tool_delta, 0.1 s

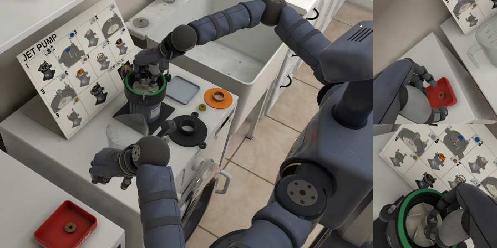R -34 907 962, 0 100 0, -94 0 34, 11, tips 15 28 124, 15 61 125, 7 45 63, -10 43 55, -22 42 51. L -83 842 550, 0 100 0, 87 0 -49, 25, tips 14 -19 125, 15 -74 125, 7 -43 74, -10 -40 66, -22 -39 60. Base. Camera 1059, 8 75 66, 99 -11 0

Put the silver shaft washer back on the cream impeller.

R500500500500500500489t500506499i501494499m500499501r500500500l500500500 L500500500500500500501t500500500m500500500r500500500l500500500 B500500500
